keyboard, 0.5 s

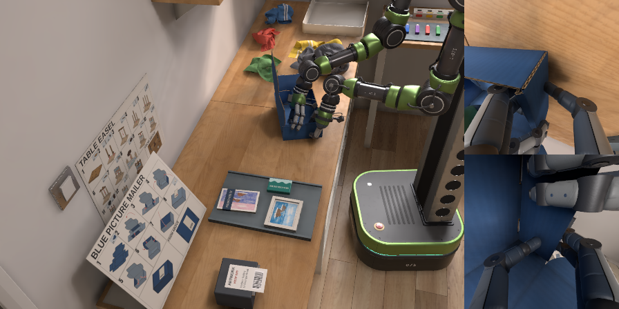R 135 1161 1327, -24 48 -85, 35 -77 -53, 14, tips 0 -9 139, 12 22 148, -12 21 148. L 208 1185 1320, -32 90 28, -12 26 -96, 3, tips 0 10 142, 12 -11 145, -12 -9 146. Base. Camera 1221, -7 70 72, 100 10 0

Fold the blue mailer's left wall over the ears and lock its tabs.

R> d1 r43 s10 q3 x7 thumb 0 -10 5 index 0 13 6 middle 0 11 5 L> x3 thumb 0 1 1 middle 0 1 -1
